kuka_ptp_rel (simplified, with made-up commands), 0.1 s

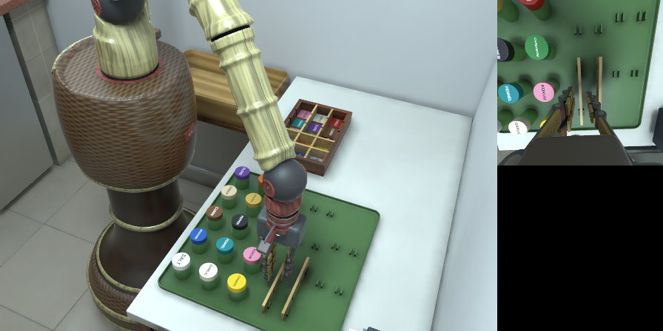R joints 33 44 28 71 0 37 -119, 592 -362 798, 0 0 -100, 100 -7 0, 24. Torso joints 262. Camera 763 -1011 1702, -26 70 -66, 94 35 0

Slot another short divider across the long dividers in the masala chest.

PTP_REL {A1 0.02, A2 0.40, A3 0.08, A4 -0.22, A5 0.00, A6 -0.27, A7 -0.03}
GRIP(0.0)
